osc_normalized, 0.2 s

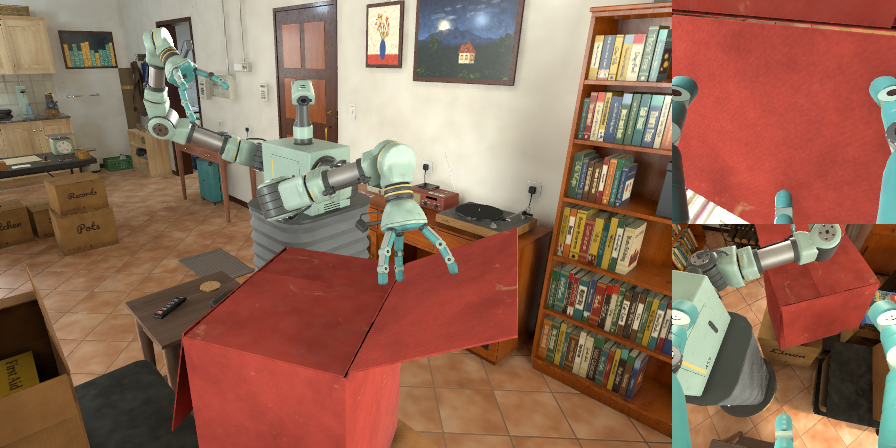R 333 -81 1559, -13 76 -63, 92 -14 -37, 142, tips 0 -82 147, 71 41 147, -71 41 147. L 284 691 1258, 21 44 -87, -45 -75 -49, 142, tips 0 82 147, 71 -41 147, -71 -41 146. Camera 927 1199 1672, -61 -70 -35, -75 66 -1

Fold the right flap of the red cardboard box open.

[0.000, 0.000, 0.000, 0.000, 0.000, 0.000, -1.00, 0.000, 0.000, 0.000, 0.000, 0.000, 0.000, 0.000, 0.000, 0.000, -0.039, -0.106, -0.010, 0.032, 0.158, -0.141, -1.00, 0.000, 0.000, 0.000, 0.000, 0.000, 0.000, 0.000, 0.000, 0.000]
